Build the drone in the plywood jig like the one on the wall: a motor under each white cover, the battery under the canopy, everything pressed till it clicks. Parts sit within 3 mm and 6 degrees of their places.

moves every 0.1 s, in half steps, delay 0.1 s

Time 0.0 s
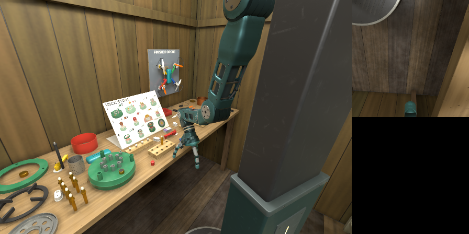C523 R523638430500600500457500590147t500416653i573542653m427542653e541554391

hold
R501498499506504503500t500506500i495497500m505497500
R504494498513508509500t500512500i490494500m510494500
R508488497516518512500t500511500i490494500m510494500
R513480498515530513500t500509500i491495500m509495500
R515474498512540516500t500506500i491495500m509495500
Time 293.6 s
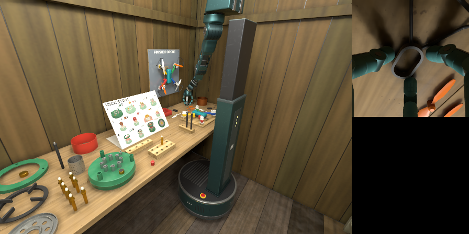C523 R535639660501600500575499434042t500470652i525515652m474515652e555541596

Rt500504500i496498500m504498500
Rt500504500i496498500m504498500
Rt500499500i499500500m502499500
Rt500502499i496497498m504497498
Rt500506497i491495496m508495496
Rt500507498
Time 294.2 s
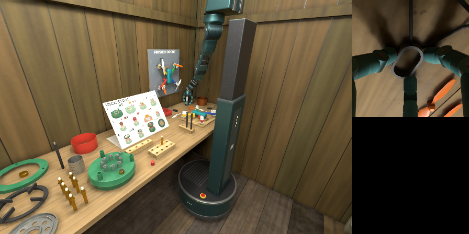C523 R535639660501600500575499434036t500473652i522513652m477513652e555541596

Ri493496497
Rm506496498
Ri494496498
Ri494496498
R500500500
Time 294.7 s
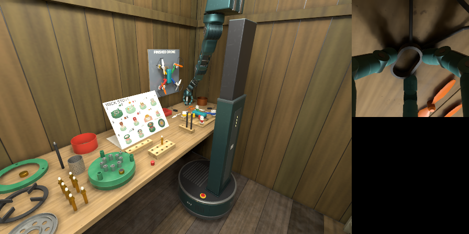C523 R535639660501600500575500434034t500473652i521512652m479512652e555541596

R500490500
R502478499
R503464492500498500500
R507450481500494500500i494495497m505496498
R514442463500486500500i495495497m505496498
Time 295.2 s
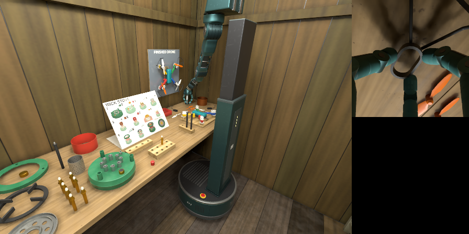C523 R535633659501600500576500435034t500473652i521512652m479512652e557548586

R524436445500478500500t500507497i495495497m505496498
R532436426500470500500i495495498m505495498
R537440408500462500500i495495498m505495498
R538452395498458501500i495495498m505495498
R539464388497456499500i495494498m505495498
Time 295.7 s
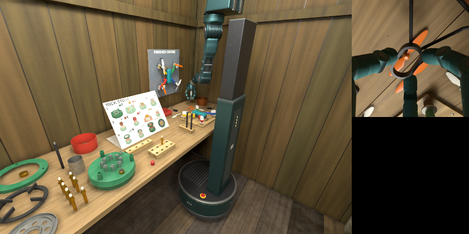C523 R543616639500600501590500457034t500473652i521512652m479512652e562557562

R536476387497454499500i495494498m504495498
R534486386498454501500i495494498m504495498
R529496395498456501500i495494498m504495498
R524502408497462499500i495494498m504495498
R519512430497472499500i495494497m504495498
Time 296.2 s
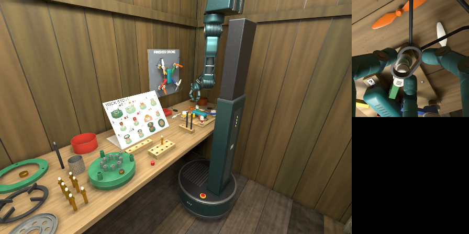C523 R553612609500600501600500496034t500473652i521512652m478512652e562559541

R511524451498480501500i495494497m504495498
R505522473500488500500i495494497m504495498
Ri496494498m504495498
Ri496494498m504495498
R498500501498500501500i496494498m504495498
